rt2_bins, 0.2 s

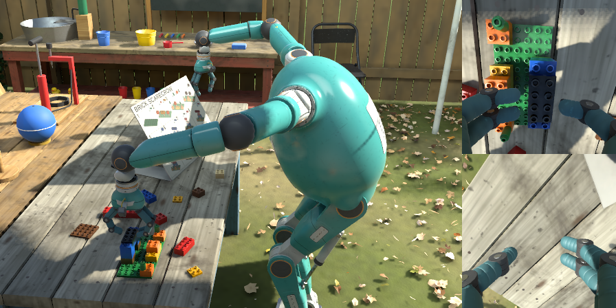R 525 -457 150, 1 0 -100, 61 79 1, 54, tips 0 -36 146, 12 35 147, -12 35 146. L 464 588 74, 2 2 -100, 99 13 2, 42, tips 0 31 129, 12 -28 130, -12 -29 130. Base. Camera -51 1692 887, 18 -88 -43, -98 -21 0

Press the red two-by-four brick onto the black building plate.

0 128 128 128 128 128 128 147 128 128 128 128 128 128 128 128 128 128 128 129 128 128 128 171 128 128 128 128 128 128 128 128 128 128 128 128
